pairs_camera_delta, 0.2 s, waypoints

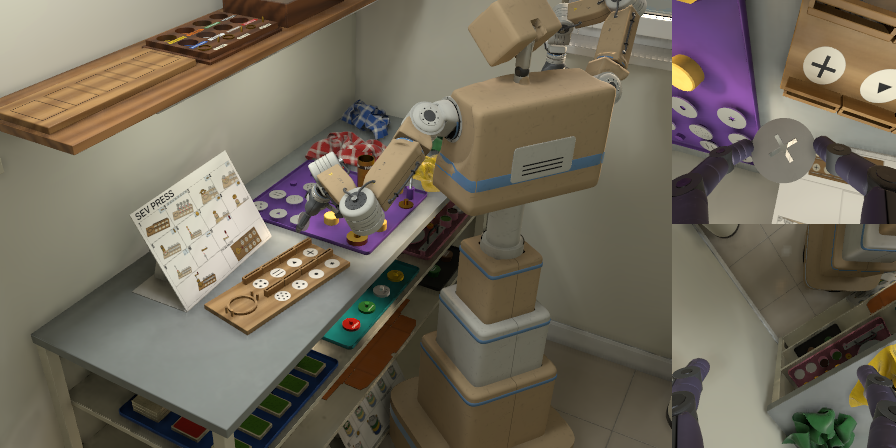R 706 -399 2528, 1 85 53, -92 21 -33, 126, tips 0 -74 146, 0 74 147. L -92 -10 2236, -35 48 80, -43 68 -59, 51, tips 0 34 146, 0 -34 147. Base. Camera 1285, 0 -85 -53

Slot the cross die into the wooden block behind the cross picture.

R: position x=+0 y=+0 z=+1 rotation rx=+0.1 ry=+0.0 rz=+0.0 | L: position x=-2 y=+26 z=-6 rotation rx=-12.6 ry=+7.8 rz=+14.8 grip=-14 thumb thumb_x=+0 thumb_y=-10 thumb_z=-1 index index_x=+0 index_y=+14 index_z=-2 | base forward=+0 left=+0 turn_left=+0.0
